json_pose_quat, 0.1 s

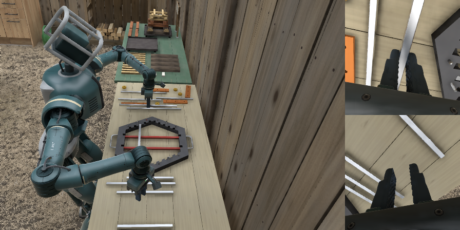R 365 -443 141, 0 1 -100, -56 -83 0, 22. L 381 277 77, 0 0 -100, 1 -100 0, 12. Base. Camera 391 -1133 1037, 8 80 -59, 100 -5 7
{"right": {"position": [0.365, -0.443, 0.141], "rotation": [0.003, -0.957, 0.291, 0.003], "gripper": 0.022}, "left": {"position": [0.381, 0.277, 0.077], "rotation": [0.002, 1.000, 0.003, -0.001], "gripper": 0.012}, "base": [0.000, 0.000, 0.000]}

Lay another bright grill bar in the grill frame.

{"right": {"position": [0.365, -0.444, 0.141]}, "left": {"position": [0.381, 0.262, 0.110], "rotation": [0.002, 1.000, -0.023, -0.001], "gripper": 0.000}}
